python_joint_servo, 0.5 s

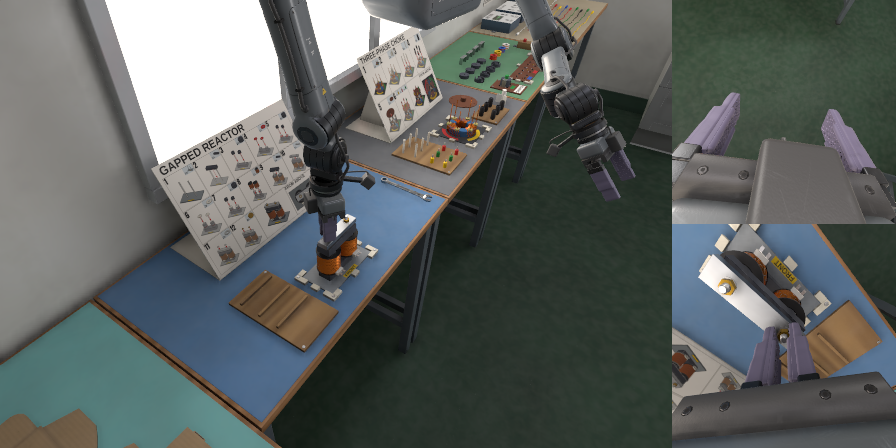R joints -25 111 -53 123 -11 -13 -138, 137 -506 139, 0 0 -100, 89 -46 0, 14. L joints 34 16 -69 94 19 -75 51, 563 0 209, 71 1 -71, 0 -100 0, 94. Torso joints 578. Base. Camera 647 -1016 799, -52 54 -66, 73 68 -1
right.servo_j([-0.428, 1.932, -0.916, 2.143, -0.192, -0.231, -2.403])
right.gripper.move(0.014)
left.servo_j([0.589, 0.271, -1.197, 1.637, 0.335, -1.306, 0.885])
left.gripper.move(0.094)
torso.move(0.578)
base.move(0.000, 0.000, 0.000)

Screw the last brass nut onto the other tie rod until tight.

right.servo_j([-0.344, 1.909, -0.962, 2.144, -0.243, -0.241, -1.770])
right.gripper.move(0.010)
